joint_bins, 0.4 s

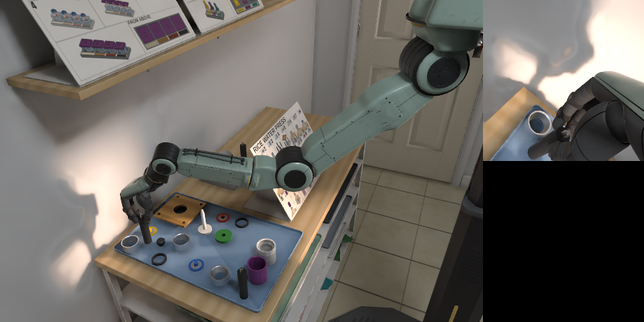R joints -35 43 61 -14 -70 24, 729 412 142, 0 0 -100, 98 20 0, 16, tips 20 37 149, 30 73 150, 8 71 150, -13 52 68. Torso joints 680. Base. Camera -70 902 877, 53 -66 -53, -80 -59 -6

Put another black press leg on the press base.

151 118 157 128 109 127 3 128 128 128 128 128 128 128 128 128 128 128 128 128 128 128 128
